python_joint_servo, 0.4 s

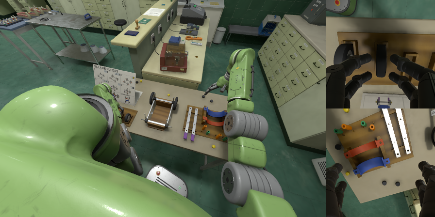R joints -16 49 37 23 126 141 56, 656 -34 270, -1 0 -100, 8 100 0, 126, tips 18 -74 147, 18 74 147, -18 74 147, -18 -74 147. L joints 59 -10 62 49 136 126 0, 304 570 74, 0 0 -100, -24 97 0, 31, tips 19 23 146, 18 -23 146, -18 -23 146, -18 23 147. Torso joints 786. Base. Head 30 55. Camera 96 38 793, 49 28 -83, 50 -86 0
right.servo_j([-0.275, 0.852, 0.647, 0.406, 2.191, 2.457, 0.977])
right.gripper.move(0.126)
right.move_thumb(0.018, -0.074, 0.147)
right.move_index(0.018, 0.074, 0.147)
right.move_middle(-0.018, 0.074, 0.147)
right.move_ring(-0.018, -0.074, 0.147)
left.servo_j([1.035, -0.174, 1.083, 0.857, 2.370, 2.201, 0.005])
left.gripper.move(0.031)
left.move_thumb(0.019, 0.023, 0.146)
left.move_index(0.018, -0.023, 0.146)
left.move_middle(-0.018, -0.023, 0.146)
left.move_ring(-0.018, 0.023, 0.147)
torso.move(0.786)
base.move(0.000, 0.000, 0.000)
head.move(0.528, 0.968)

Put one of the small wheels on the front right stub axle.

left.servo_j([1.035, -0.170, 1.060, 0.862, 2.385, 2.175, 0.020])
left.gripper.move(0.028)
left.move_thumb(0.019, 0.021, 0.146)
left.move_index(0.018, -0.021, 0.146)
left.move_middle(-0.018, -0.021, 0.146)
left.move_ring(-0.018, 0.020, 0.147)
